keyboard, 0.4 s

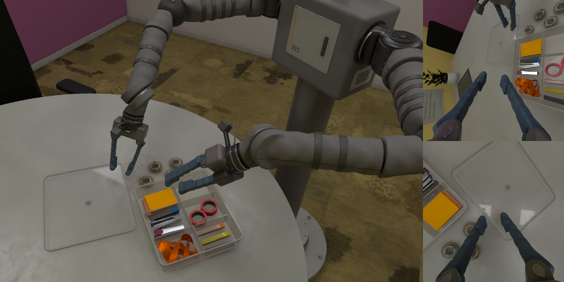R -245 832 822, -24 93 -27, -96 -19 19, 35. L -49 658 604, -78 62 11, 62 76 20, 35. Camera 916, 3 65 76, 100 -5 0

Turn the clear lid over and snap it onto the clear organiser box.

R> d14 r4 s10 i9 q13 j1 x6
